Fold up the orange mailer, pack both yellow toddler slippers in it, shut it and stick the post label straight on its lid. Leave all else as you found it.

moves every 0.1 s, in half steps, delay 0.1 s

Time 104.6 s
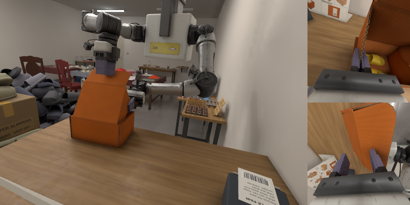C518 R454528401496599484521516596056e412472477 L477561401483529406401497517003e565535438

R502546510503500500500
R501550508513500497500
R500552503521500497500
R498550493525500495500
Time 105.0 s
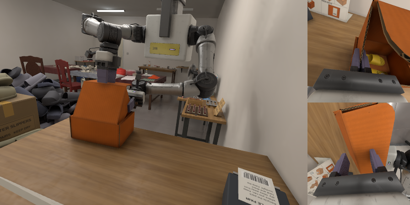C518 R455536403497599488521512597055e413475477 L476560401483528406402497517003e565535438

R497546485525498495500
R495542478522498495500
R495530481518500497500
R497516487
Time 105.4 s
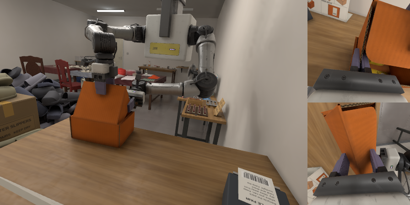C518 R454545400502600509521491597056e426483470 L476560401483529406401497517003e565535438

hold
hold
L499500502499502502513
hold
hold
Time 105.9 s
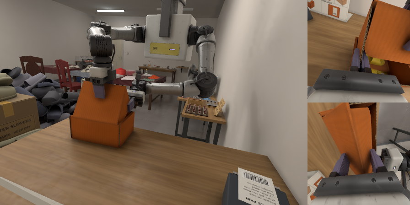C518 R454546399502599511521489597056e427483470 L476560401483529406402497517003e565535438

hold
hold
R500502500500500500500
hold
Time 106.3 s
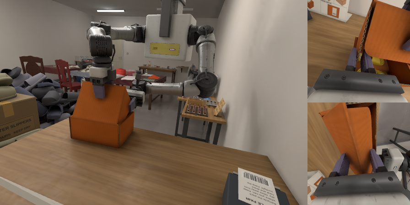C518 R454546399502599511521489597056e427483470 L476560401482529406402497518016e565535438

hold
hold
L503496513
L507490529
